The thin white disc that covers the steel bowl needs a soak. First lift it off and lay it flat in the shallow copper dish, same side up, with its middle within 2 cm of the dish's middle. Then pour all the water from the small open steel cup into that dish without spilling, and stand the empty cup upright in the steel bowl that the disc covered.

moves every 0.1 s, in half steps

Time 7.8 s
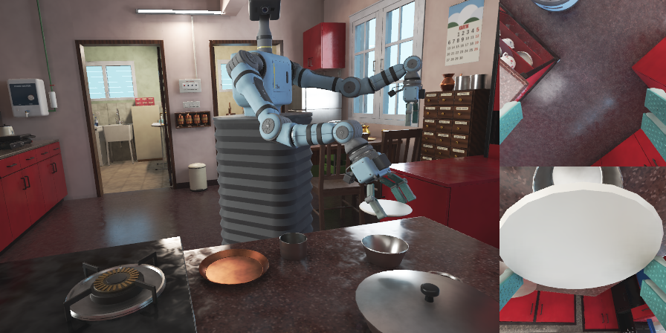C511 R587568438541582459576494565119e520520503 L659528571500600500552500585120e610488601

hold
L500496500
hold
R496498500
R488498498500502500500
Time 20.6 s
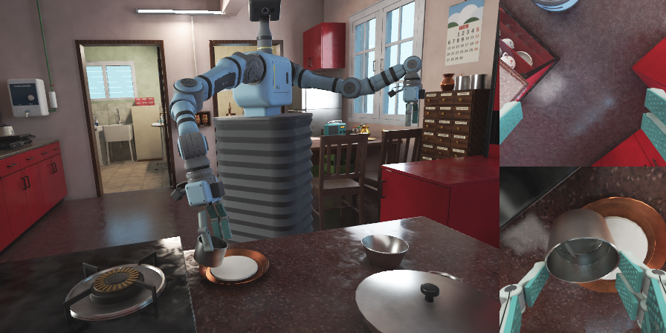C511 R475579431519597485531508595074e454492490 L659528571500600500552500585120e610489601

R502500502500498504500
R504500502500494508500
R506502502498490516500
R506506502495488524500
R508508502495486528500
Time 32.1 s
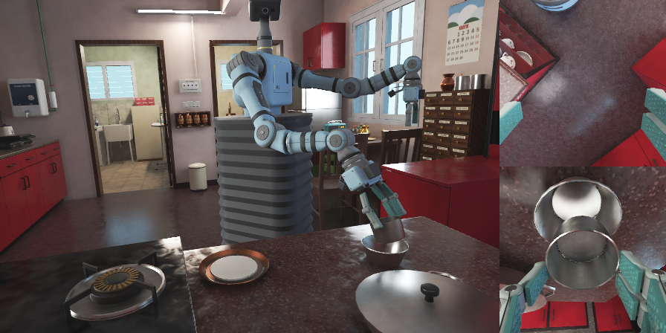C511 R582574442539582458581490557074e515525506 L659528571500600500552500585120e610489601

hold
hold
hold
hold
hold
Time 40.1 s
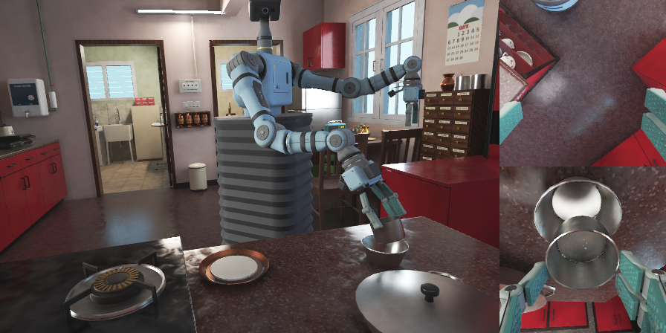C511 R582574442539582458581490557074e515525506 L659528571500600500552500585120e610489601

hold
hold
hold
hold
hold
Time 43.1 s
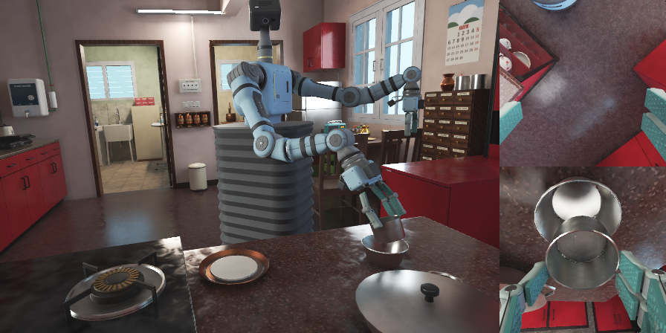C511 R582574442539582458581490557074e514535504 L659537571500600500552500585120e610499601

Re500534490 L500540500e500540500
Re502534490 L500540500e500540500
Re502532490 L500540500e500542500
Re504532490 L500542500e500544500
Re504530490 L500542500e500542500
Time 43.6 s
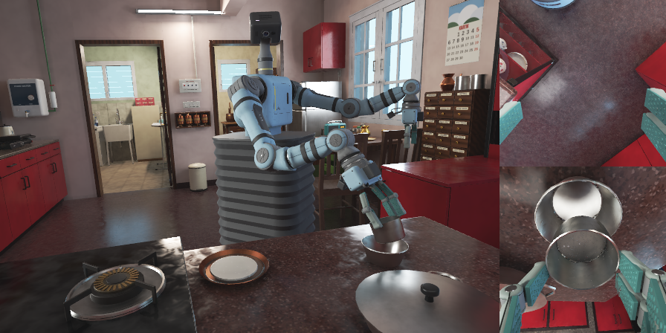C511 R582574442539582458581490557074e514544502 L659550571500600500552500585120e610511601

Re504530490 L500540500e500540500
Re506530490 L500538502e500542500
Re506528490 L500534502e500538500
Re506524492 L500532500e500534500
R500500500e504520492 L500528500e500528500
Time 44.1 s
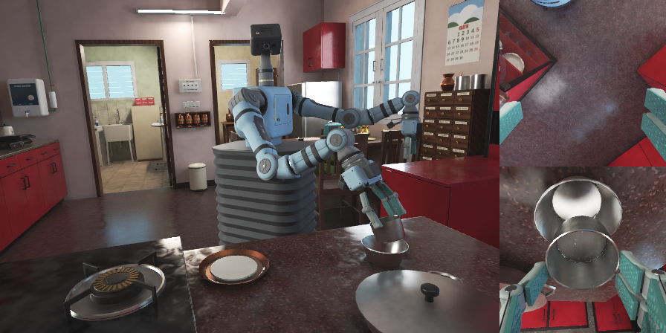C511 R582574442539582458581490557074e516552499 L659560571500600500552500585120e610521601

Re504516494 L498524500e500524500
Re504512496 L498520500e500520500
R500502500 L500516500e500514500
L500510502
hold
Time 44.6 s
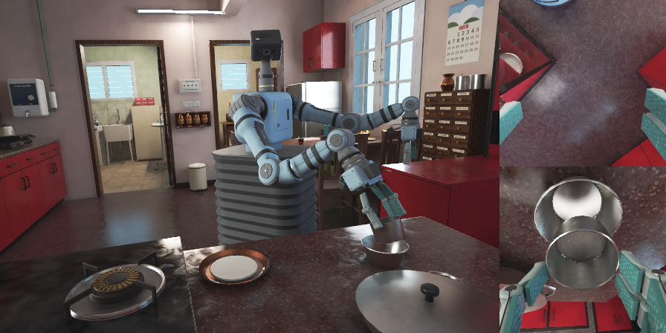C511 R582574442539582458581490557074e517555498 L659565571500600500552500585120e610526601

hold
hold
hold
L500502500
hold
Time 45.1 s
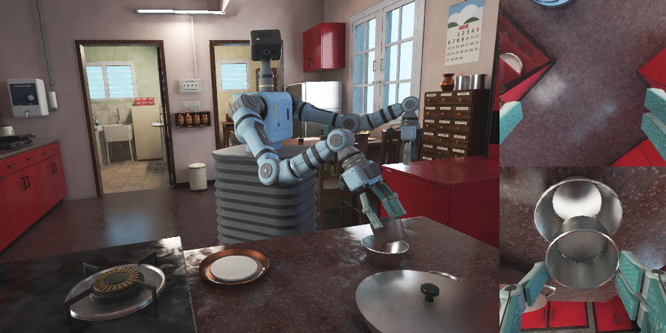C511 R582574442539582458581490557074e517555498 L659565571500600500552500585120e610526601

hold
hold
hold
hold
hold
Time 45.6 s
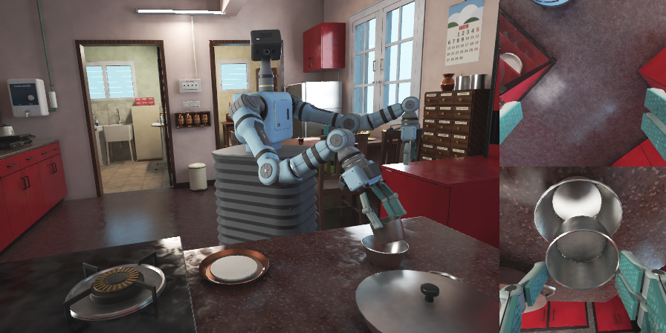C511 R582574442539582458581490557074e517555498 L659565571500600500552500585120e610526601

hold
hold
hold
hold
hold
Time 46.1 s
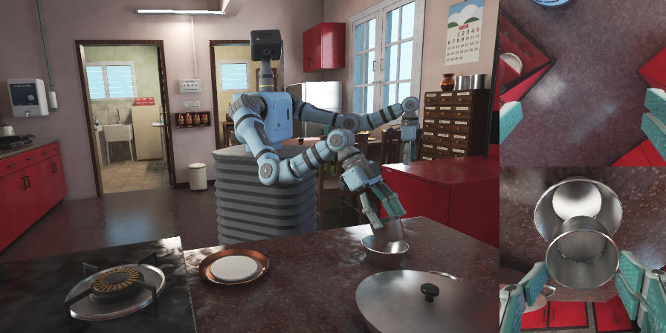C511 R582574442539582458581490557074e517555498 L659566571500600500552500585120e610526601

hold
hold
hold
hold
hold
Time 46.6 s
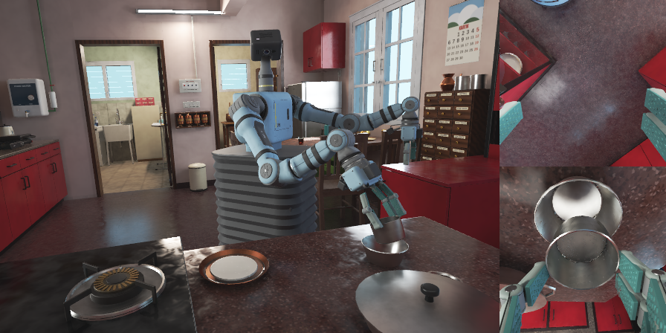C511 R582574442539582458581490557074e517555498 L659566571500600500552500585120e610526601

hold
hold
hold
hold
hold
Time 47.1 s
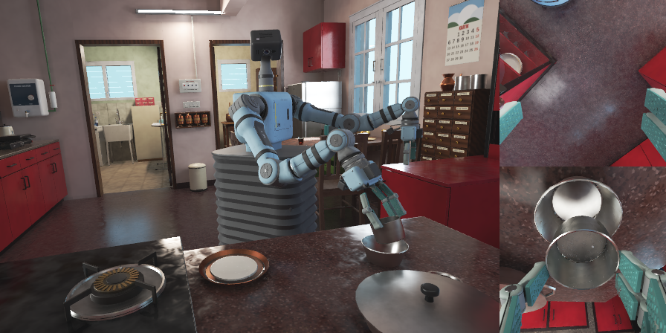C511 R582574442539582458581490557074e517555498 L659566571500600500552500585120e610526601

hold
hold
hold
hold
hold
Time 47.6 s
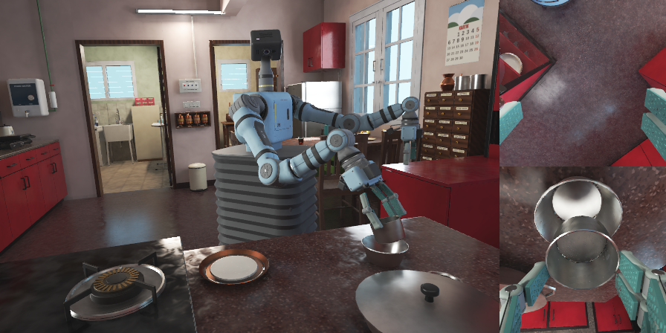C511 R582574442539582458581490557074e517555498 L659566571500600500552500585120e610526601

hold
hold
hold
hold
hold
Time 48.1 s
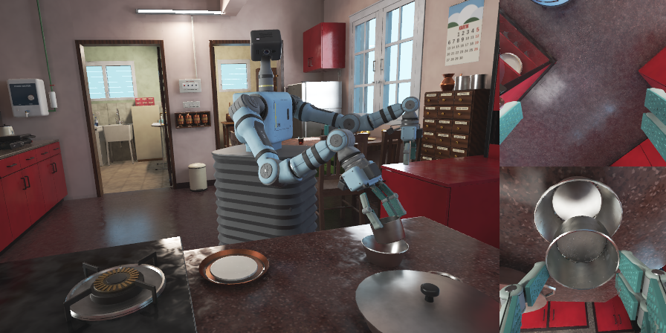C511 R582574442539582458581490557074e517555498 L659566571500600500552500585120e610526601

hold
hold
hold
hold
hold
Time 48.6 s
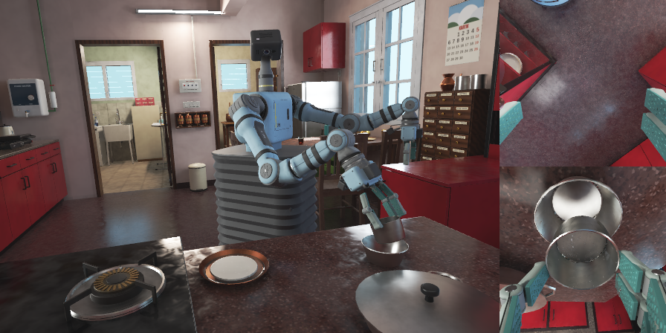C511 R582574442539582458581490557074e517555498 L659566571500600500552500585120e610526601

hold
hold
hold
hold
hold
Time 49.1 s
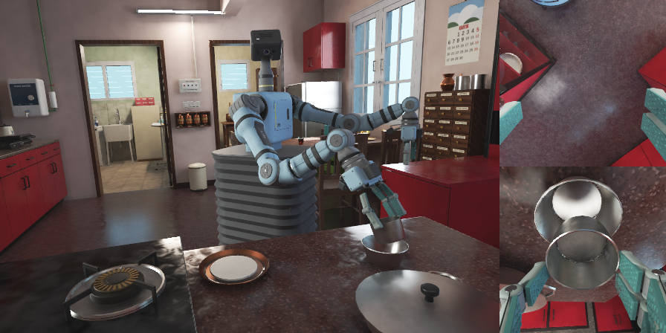C511 R582574442539582458581490557074e517555498 L659566571500600500552500585120e610526601

hold
hold
hold
R500500500502500502500
R500502500508502506500
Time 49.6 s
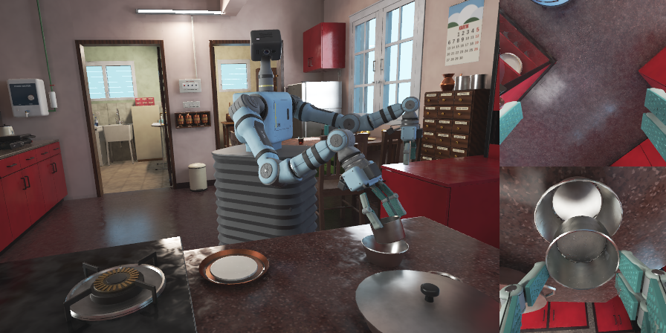C511 R582574442539582459581490557074e517554498 L659566571500600500552500585120e610526601

R502508500516504514500
R502510498520504520500
R504510498523504523500
R504512500525504523500
R502516500524504521500
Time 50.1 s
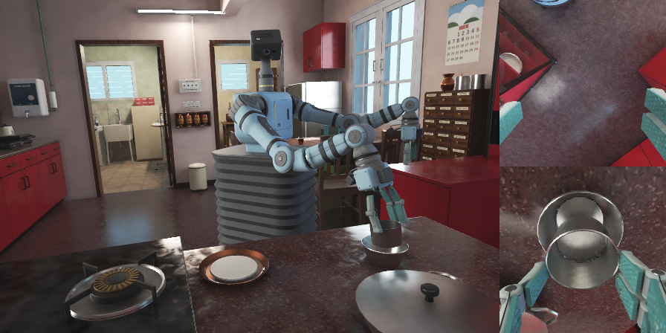C511 R583577441524593473585494553074e530542495 L659566571500600500552500585120e610526601

R502522500518504518500
R500528500510502510500
R500534502
R500528500
R500520500
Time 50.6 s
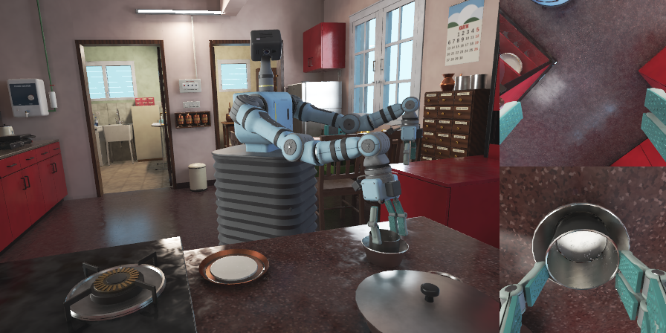C511 R584586441513598484586497551074e536535494 L659566571500600500552500585120e610526601

R500514500
R500512500
hold
R500500500500500500510
R500500500500500500504
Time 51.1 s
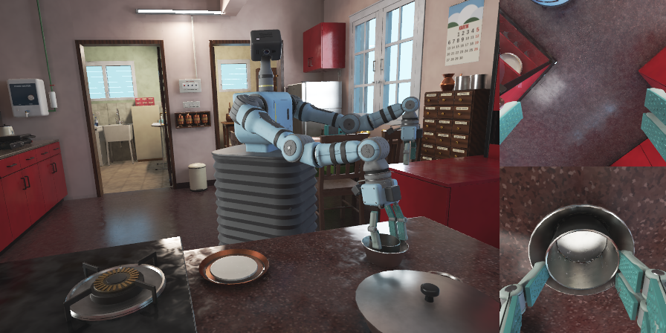C511 R584588441513598484586497551074e536535494 L659566571500600500552500585120e610526601

hold
hold
R498500500
hold
hold
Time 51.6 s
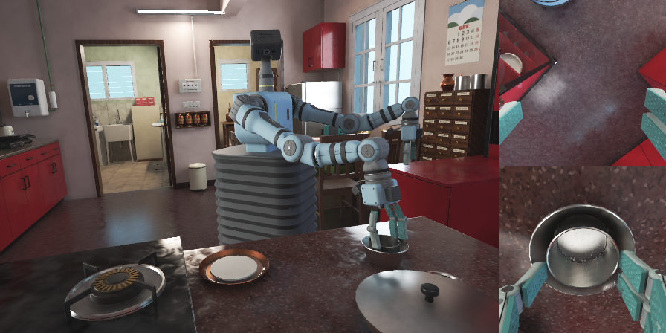C511 R584588441513598484586497551078e535535494 L659566571500600500552500585120e610526601

hold
hold
hold
hold
hold
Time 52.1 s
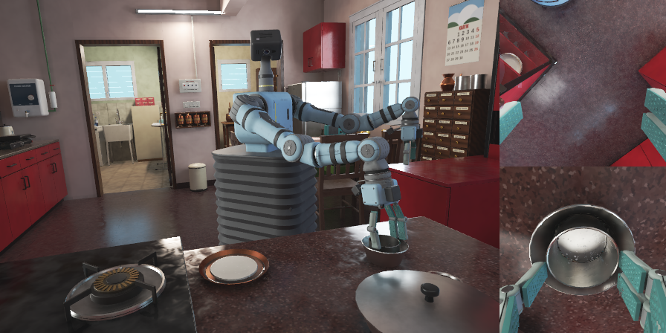C511 R584588441513598484586497551078e535535494 L659566571500600500552500585120e610526601

hold
hold
hold
hold
hold
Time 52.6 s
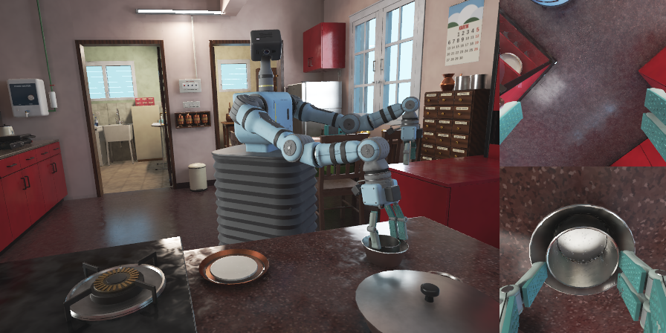C511 R583588441513598484586497551078e535535494 L659566571500600500552500585120e610526601

hold
hold
hold
hold
hold
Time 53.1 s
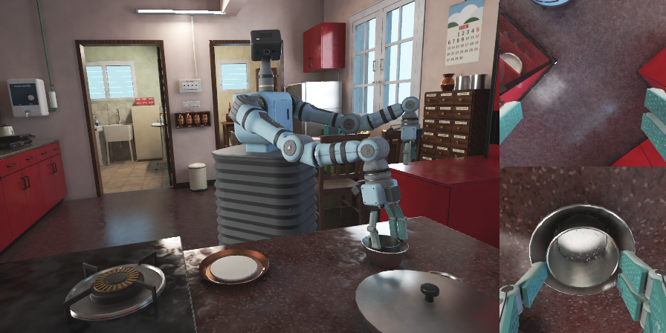C511 R583588441513598484586497551078e535535494 L659566571500600500552500585120e610526601

hold
hold
hold
hold
hold
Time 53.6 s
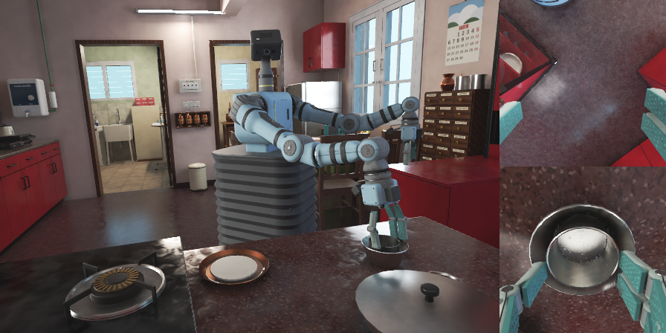C511 R583588441513598484586497551078e535535494 L659566571500600500552500585120e610526601

hold
hold
hold
hold
hold
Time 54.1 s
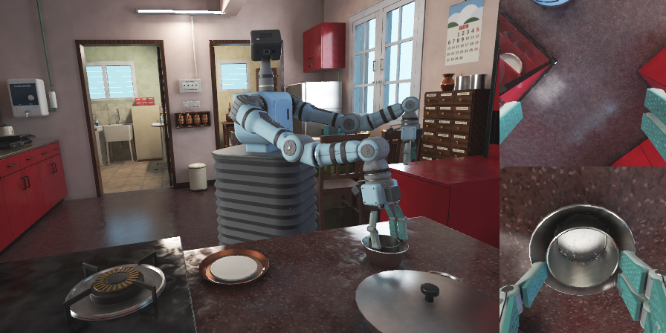C511 R583588441513598484586497551078e535535494 L659566571500600500552500585120e610526601

hold
hold
hold
hold
hold
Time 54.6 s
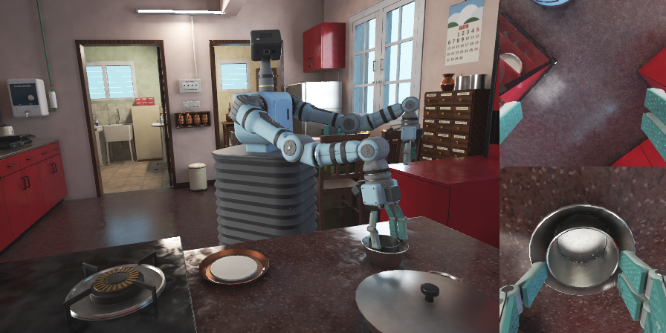C511 R583588441513598484586497551078e535535494 L659566571500600500552500585120e610526601

hold
hold
hold
hold
hold
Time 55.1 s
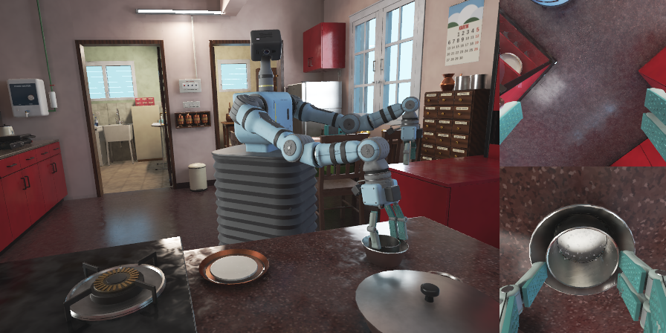C511 R583588441513598484586497551078e535535494 L659566571500600500552500585120e610526601

hold
hold
hold
hold
hold
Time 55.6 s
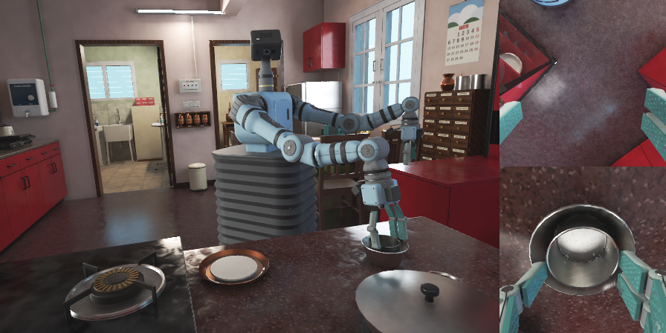C511 R583588441513598484586497551078e535535494 L659566571500600500552500585120e610526601

hold
hold
hold
hold
hold
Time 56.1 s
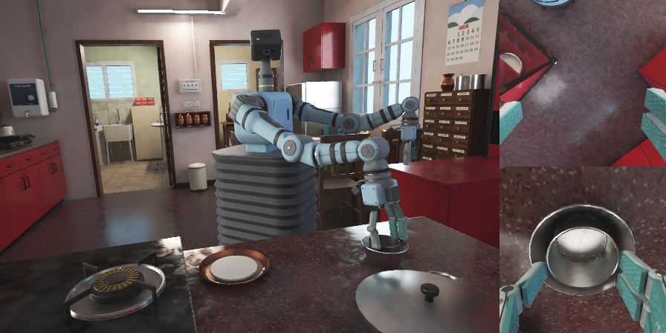C511 R583588441513598484586497551078e535535494 L659566571500600500552500585120e610526601

hold
R500490500
R500480500
R500464500
R500454502498500500500
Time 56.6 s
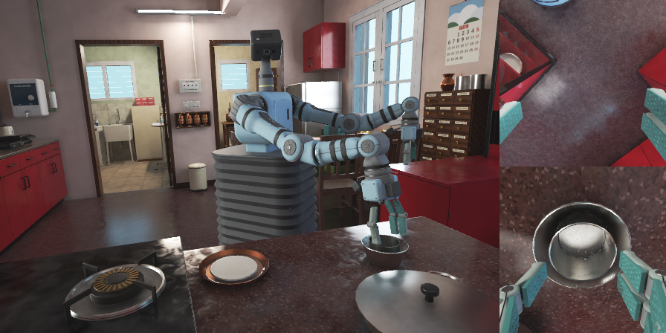C511 R584584441513598484586497551078e535535494 L659566571500600500552500585120e610526601

R498446502496500498500
R498446500492498496540
R500446498486496492540
R502444500480496490540
R502442500474494487500
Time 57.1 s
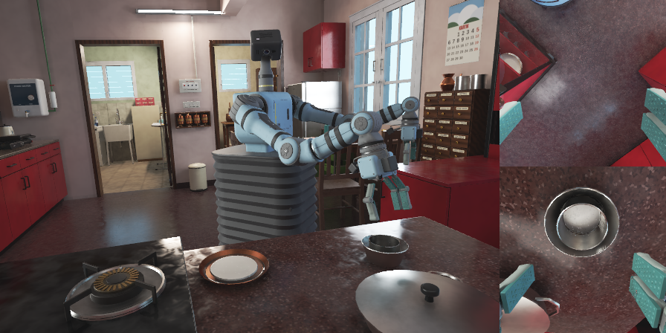C511 R584569441519594473585498553111e533539494 L659566571500600500552500585120e610526601

R500444500474494485500
R500452498478494487500
R502460498480496490500
R502472498486498494500
R500484500492498496500
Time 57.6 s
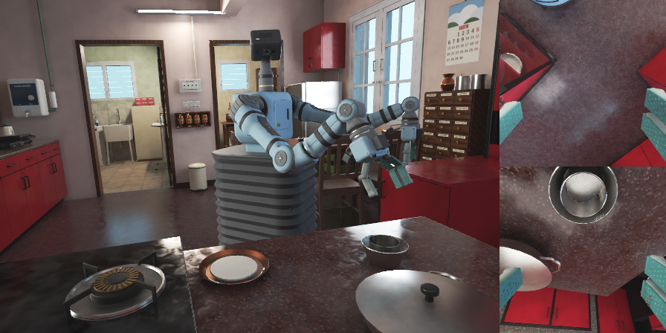C511 R584557441530585457582500557120e529544495 L659566571500600500552500585120e610526601

R500492500
hold
hold
hold
hold
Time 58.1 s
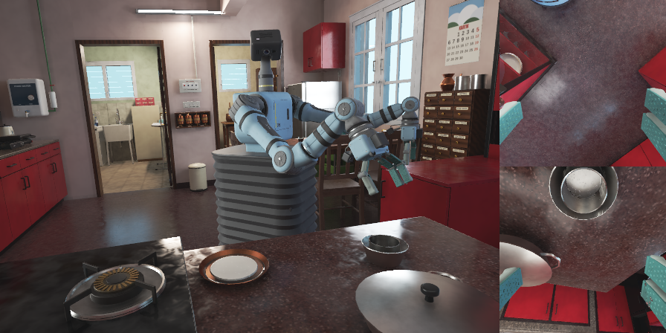C511 R584555441532584455582500557120e528544495 L659566571500600500552500585120e610526601

hold
hold
hold
hold
hold
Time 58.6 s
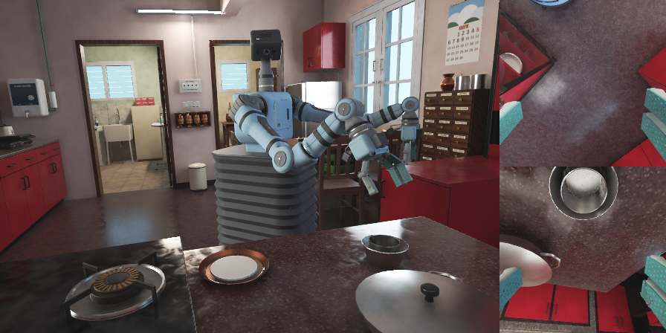C511 R584555441532584455582500557120e528544495 L659566571500600500552500585120e610526601

hold
hold
hold
hold
hold
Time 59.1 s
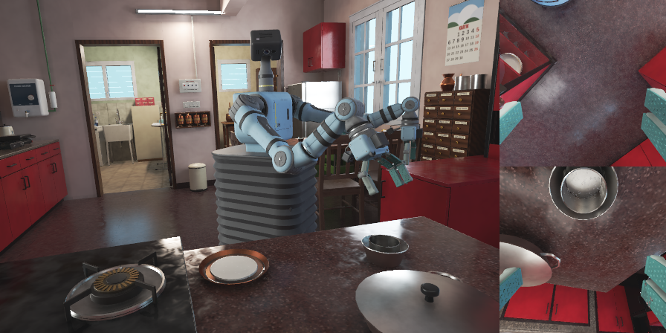C511 R584555441532584455582500557120e528544495 L659566571500600500552500585120e610526601

hold
hold
hold
hold
hold
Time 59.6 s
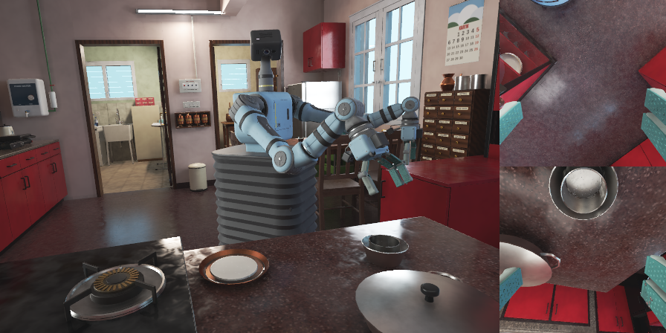C511 R584555441532584455582500557120e528544495 L659566571500600500552500585120e610526601

hold
hold
hold
hold
hold
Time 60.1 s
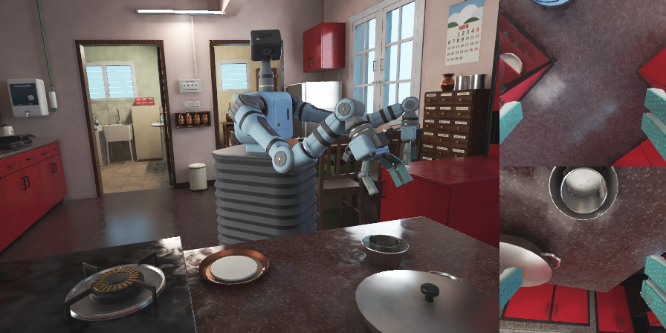C511 R584555441532584455582500557120e528544495 L659566571500600500552500585120e610526601

hold
hold
hold
hold
hold
